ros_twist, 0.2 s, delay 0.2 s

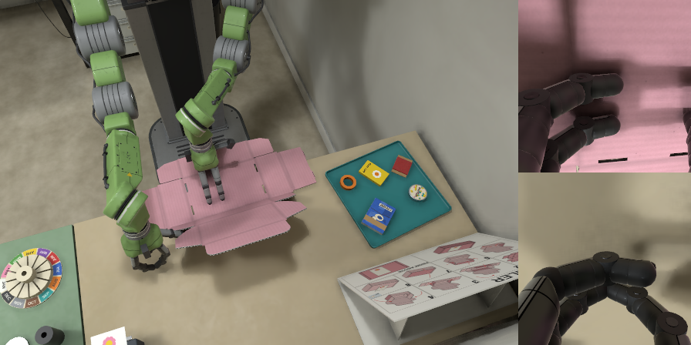R 672 -227 810, 18 -4 -98, -13 99 -6, 66, tips 18 22 111, 18 104 128, -18 7 144, -18 -4 144. L 468 -27 783, 15 0 -99, 99 1 15, 56, tips 19 77 145, 18 5 135, -18 6 135, -18 78 145. Base. Camera 1039 -62 1826, -46 15 -88, 30 95 1

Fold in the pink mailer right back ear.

right_twist: {linear: {x: -0.139, y: 0.027, z: 0.052}, angular: {x: 0.02, y: 0.00, z: -0.05}}
right_gripper: {position: 0.065}
right_thumb: {thumb_x: 0.000, thumb_y: 0.000, thumb_z: 0.000}
right_index: {index_x: 0.000, index_y: 0.000, index_z: 0.000}
right_middle: {middle_x: 0.000, middle_y: 0.000, middle_z: 0.000}
right_ring: {ring_x: 0.000, ring_y: 0.000, ring_z: 0.000}
left_twist: {linear: {x: -0.001, y: -0.002, z: 0.001}, angular: {x: 0.00, y: 0.00, z: 0.00}}
left_gripper: {position: 0.061}
left_thumb: {thumb_x: 0.000, thumb_y: 0.000, thumb_z: 0.000}
left_index: {index_x: 0.000, index_y: 0.000, index_z: 0.000}
left_middle: {middle_x: 0.000, middle_y: 0.000, middle_z: 0.000}
left_ring: {ring_x: 0.000, ring_y: 0.000, ring_z: 0.000}
cmd_vel: {linear: {x: 0.000, y: 0.000}, angular: {z: 0.00}}
